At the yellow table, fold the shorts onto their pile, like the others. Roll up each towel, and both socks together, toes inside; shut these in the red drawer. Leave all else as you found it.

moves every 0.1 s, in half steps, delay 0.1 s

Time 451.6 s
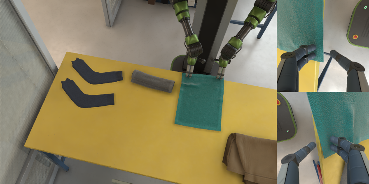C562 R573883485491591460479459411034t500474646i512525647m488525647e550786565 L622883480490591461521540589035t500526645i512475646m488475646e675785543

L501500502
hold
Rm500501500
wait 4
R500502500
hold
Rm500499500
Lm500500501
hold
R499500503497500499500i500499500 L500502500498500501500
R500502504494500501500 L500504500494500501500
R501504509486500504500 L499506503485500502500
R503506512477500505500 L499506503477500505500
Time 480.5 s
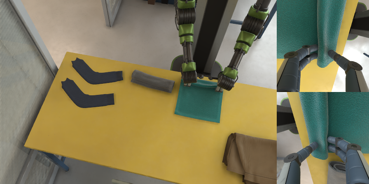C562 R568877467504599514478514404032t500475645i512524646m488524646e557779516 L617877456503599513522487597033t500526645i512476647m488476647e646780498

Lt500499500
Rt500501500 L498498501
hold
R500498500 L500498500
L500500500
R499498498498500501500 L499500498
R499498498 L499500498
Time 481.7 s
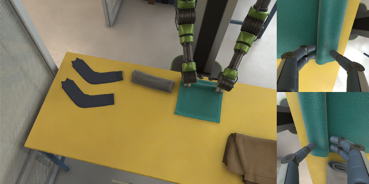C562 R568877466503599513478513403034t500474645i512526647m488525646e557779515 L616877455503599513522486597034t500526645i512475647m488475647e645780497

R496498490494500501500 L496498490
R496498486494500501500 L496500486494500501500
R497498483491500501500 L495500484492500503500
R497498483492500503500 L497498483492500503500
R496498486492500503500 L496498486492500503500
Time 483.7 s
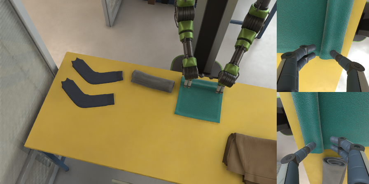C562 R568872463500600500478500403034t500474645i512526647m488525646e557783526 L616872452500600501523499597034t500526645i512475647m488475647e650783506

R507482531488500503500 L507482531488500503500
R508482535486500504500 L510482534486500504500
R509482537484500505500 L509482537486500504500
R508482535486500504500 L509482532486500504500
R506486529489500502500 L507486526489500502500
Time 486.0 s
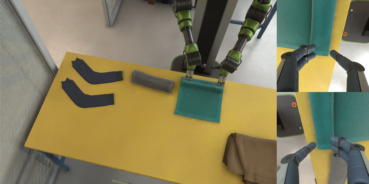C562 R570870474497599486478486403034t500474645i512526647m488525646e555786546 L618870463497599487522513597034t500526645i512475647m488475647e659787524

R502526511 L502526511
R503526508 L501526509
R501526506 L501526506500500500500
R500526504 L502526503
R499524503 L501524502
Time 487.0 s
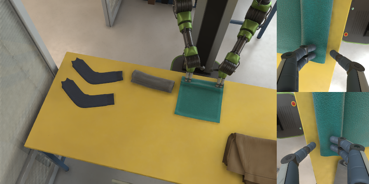C562 R570879476497599486478486404034t500474645i512526647m488525646e555786544 L619879465497599486522514596034t500526645i512475647m488475647e658786523

L501500502
hold
L501500502
hold
Rm500499501 Li500501500
hold
hold
Lm500501500
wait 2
R501502506m500500499 L501502506
R503502512 L503502512
R505502523 L505500523
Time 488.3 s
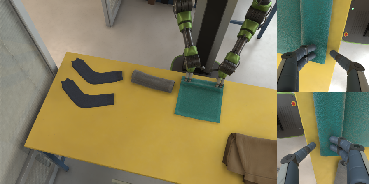C562 R571879477497599486478486404034t500474645i512525647m488525647e555786545 L619879465497599486522514596034t500526645i512475647m488475647e658787523

R506500529 L506500529498500501500
R507500531497500499500 L507502531
R508502528496502500500 L508502528497500502500
R505504523491502501500 L507504522492500503500
R504506518486500504500 L504504518486500504500
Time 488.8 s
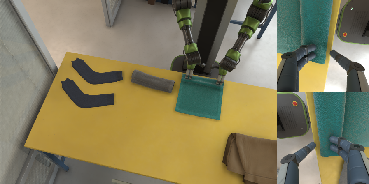C562 R572880482496599484477484404034t500474645i512525647m488525646e554787551 L620880471496599484522516596034t500526645i512475647m488475647e662787529

R503506517478500507500 L503506517480500506500
R505508516472500508500 L503508517474500507500
R502508515469500507500 L503508517469500507500
R502508515467500507500 L505508516467500507500
R502508515467500507500 L504508514466500510500
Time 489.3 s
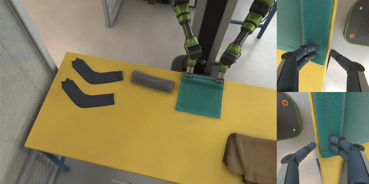C562 R572881484492594466478465409034t500474645i512525647m488525646e551786562 L621881473492594466521535591034t500526645i512475647m488475647e669786538

R504508514467500507500 L504508514468500509500
R505508516468500509500i500499500m500499501 L504508514468500509500
R504508514468500509500 L502510515468500509500
R504508514467498507500 L502510515466500510500
R504510514467498507500m500498500 L502508515466500510500
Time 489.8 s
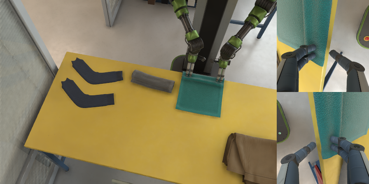C562 R573882486487584447481445419034t500474645i512526647m488526647e547785570 L621882475488584447519555581034t500526645i512475647m488475647e676784544

R502510515465500508500 L504508514466500510500
R503510512466500510500m500498499 L503508512466500510500
R503510512468500509500i500498499 L505510511468500509500
R503508512468500509500 L503510512468502509500
R503508512467500507500 L503510512468502509500m500500499
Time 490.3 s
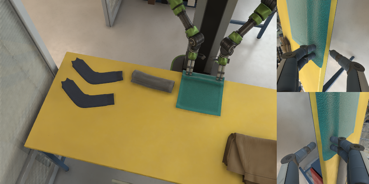C562 R573884488482567428485426435034t500474645i512525647m488525647e540783574 L622884477484567428515574565034t500526645i512475647m488475647e685782545

R502508511469500507500 L502508511469502507500
R503508508474498504500i500499500 L501506509474500507500m500501499
R503504505481498503500 L500504507482500504500
R502502503 L500502504489500505500m500501500
hold
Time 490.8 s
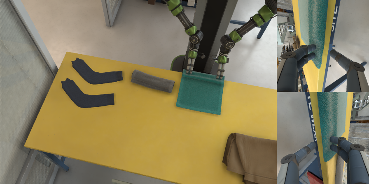C562 R574885490481551416488414450034t500474645i512525646m488525647e535783571 L622885479481551416512586550034t500526645i512475647m488475646e689782539

L501500502498500501500
hold
Lm500501500
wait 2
Lm500502501
L499500498
Ri500499500
Lm500501500
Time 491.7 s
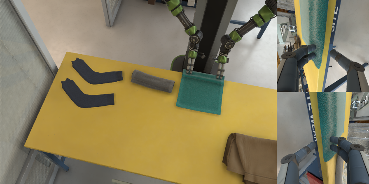C562 R574885490481550416488413451034t500474645i512525646m488525647e535783570 L622885479480550416511587549034t500526645i512475647m488475647e689782539

Rm500500499
Ri500499500
Ri500499501
Lm500500499
Rt500504500i500494500m500496500 Lt500495500i500505500m500506499
R500498500i500493499 L500498500
R500496500t500504500i500493499 L499496498t500495500i500505500m500505500
R499494498t500504500i500493499m500496500 L501494497t500495500i500506500m500505500
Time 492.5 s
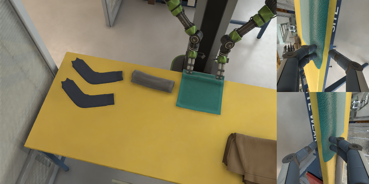C562 R574885490481550416488413451028t500477645i512522647m488523646e535783570 L622885479480550416511587549027t500522645i512477647m488478647e689782539

R499494498t500504500m500496500 L501494497t500495500i500506500m500505500
R499494498t500504500i500494499m500496500 L499494498t500495500i500506499m500506499
R499494498t500504500i500494499m500496500 L499494498t500495500i500507499m500506499
R499494498t500504500m500496500 L499494498t500495500i500507499m500506499
R499494498t500504501i500495500m500496501 L501494497t500495500m500505500
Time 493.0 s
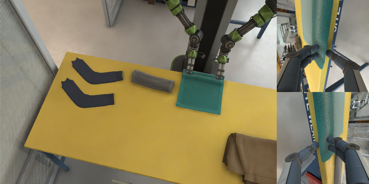C562 R574883489481550416488413451017t500483645i512517647m488519646e535783571 L622883478480550416511587549014t500515645i512484647m488484647e689782539

R499494498t500504500i500495500m500496500 L501494497t500495500i500506500m500505500
R499494498t500505500i500495500m500495500 L500494500t500495500i500506500m500505500
R501494497t500505500i500494500m500494500 L500494500t500495500i500506500m500506500
Rt500505500i500493499 L500496500t500495500i500507499m500507499
Rt500505500i500493499m500494500 Lt500494500i500508499m500508499
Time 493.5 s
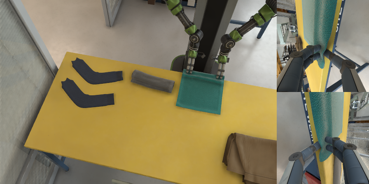C562 R573882489481550416488413451007t500489646i512513648m488514647e534783572 L622882478480550416511587549005t500509646i512488648m488487648e690782540

R500498500t500506499i500492498m500493499 Lt500498499i500509498m500508498
Rt500507500i500496499m500492499 Lt500496498i500506498m500505498
Rt500502499m500491498 Lt500489495i500511495m500510496
Rt500506497i500492497m500493497 Lt500482492i500515493m500514494
Rt500510495i500489496m500491496 Lt500479490i500517492m500517493
Ri500489496m500490496
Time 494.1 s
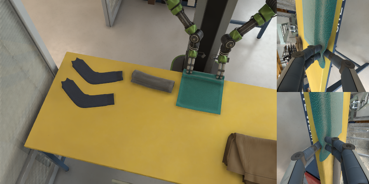C562 R574882489481550416488413451003t500491646i512511648m488511648e534783572 L622882478480550416511587549002t500508646i512490648m488489648e690781540

Rt500510496i500489496
Rt500509497i500490497m500491497 Lm500516493
R500500500501500502500 L499500498
R500498500504500500500t500509496i500490496 L499496498505500497500
R499492498509500499500t500509496 L500492496510500496500
R497486495518502496500 L499484494518500496500t500483492i500515493m500514494
R497478492525502494500 L499478491525500494500t500487494i500512495m500511495
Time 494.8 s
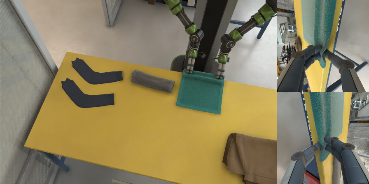C562 R573881489481553417488415449002t500492646i512511648m488511648e534783572 L622881477481553417512585552001t500508646i512490648m488490648e690781541

R496474490531500493500 L497474488531500493500t500491497i500509497m500508497
R497474488533500493500m500491496 L496474486534500490500t500490496i500509496
R496474486535500492500t500510496i500490496 L495474484535500492500i500510496m500509497
R497476483537500491500i500489496m500490496 L495476484537500491500t500488495i500511495m500510496
R497478481537500491500t500512495m500490496 L496478482537500491500t500487494i500512495m500511495
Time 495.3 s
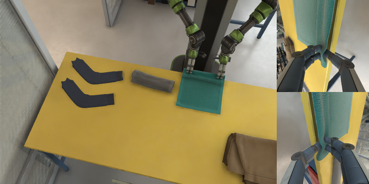C562 R573877487483571432484429431001t500492646i512510648m488510648e539783576 L621877475484571432516570569002t500508647i512490648m488489648e686782547

R495478477536500489500i500488495m500489495 L493478478537500491500
R494480475537500491500t500513494i500488495m500488495 L494480475537500491500t500486493i500513495m500512495
R495482473537500491500t500514494i500487495 L493482474537498491500t500485493i500513494m500512495
R494486471537500491500t500515493i500487494m500487495 L492486472536500489500t500484492i500514494m500513495
R492490472537500491500t500516492i500486494m500487494 L494490471536500489500t500483492m500514494
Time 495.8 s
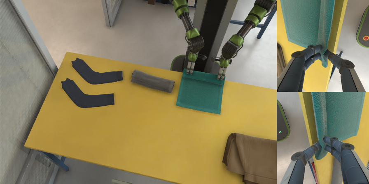C562 R572873482489587453481452415000t500492646i512509648m488509648e547785571 L620873471489588453520548585001t500508647i512490648m488490648e675784545

R491492470537500491500t500517492m500486494 L494492471537500491500i500515493
R494496471537500491500i500485494 L493494469537500491500t500482491m500515494
R493498469537500491500t500518491i500485493m500485494 L493496469539500490500t500481490i500516493m500515493
R493498469539502490500t500519490i500484493m500485493 L493498469539500490500m500516493
R491498470537502491500 L493500469537500491500
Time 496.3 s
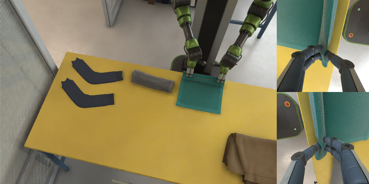C562 R571872477495597478478477405000t500492646i512508647m488509647e554787555 L619872465495598478522522595000t500508646i512491648m488490647e663787531

R491498470535500492500 L493500469534498490500
R493500474532500494500i500485493 L495500473530500491500
R494502475527500495500 L494502475528500492500
R494506475525500494500 L495506477525500494500
R492510476523500495500 L495510477523500495500
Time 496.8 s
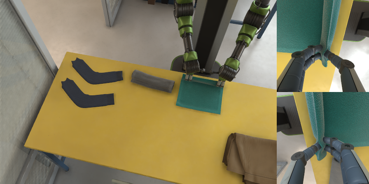C562 R569873471500600501477501403000t500492646i512508647m488508647e556785534 L617873459501600502523498597000t500508646i512491648m488490647e653785513

R493514478518500496500 L493514478518500496500
R496514482517500497500 L494514480516500495500
R496512486512500497500 L498512485511500495500
R497508492508500497500 L499508491508500497500
R498504497
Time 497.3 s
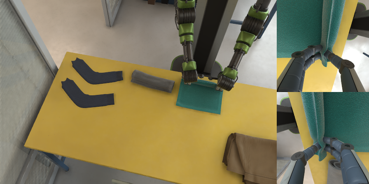C562 R568876466503599515478515404000t500492646i512508647m488508647e557779516 L616876455504599515522485596000t500508646i512491648m488490647e645779496

hold
hold
hold
hold
Rt500518491m500486494 L500500500m500515493
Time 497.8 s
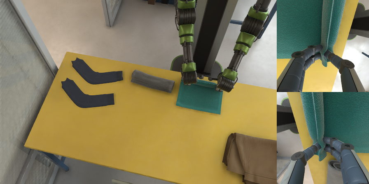C562 R568876466503599515478515404000t500492646i512508647m488508647e557778514 L616876455504599515522484596000t500508646i512491648m488490647e644779495

Rt500510494i500493496m500493496 Lt500490494i500508496m500508496
Rt500494498i500506499m500507499 Lt500506498i500494498m500495498
Rt500484499i500516499m500516499 Lt500516499i500485499m500486499
Rt500482500i500517500m500517500 Lt500518500i500483500m500484500
Lt500515500
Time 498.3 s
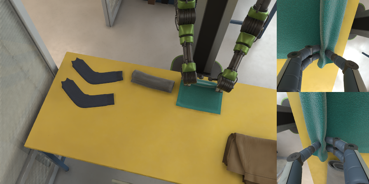C562 R568876466503599515478515404017t500482645i512517646m488517646e557778514 L616876455504599515522484596018t500517645i512483646m488483646e644779495

Rt500494500i500506500m500505500 Lt500506500i500495500m500495500
Rt500499500i500501500m500501500 Lt500501500m500499500
hold
L500498500t500498500i500503500m500502500
R500498500 Lt500494499i500506499m500506499
Lt500492497i500507498m500507498
R500498500498500501500 L500498500498500501500t500494499i500505499m500505499
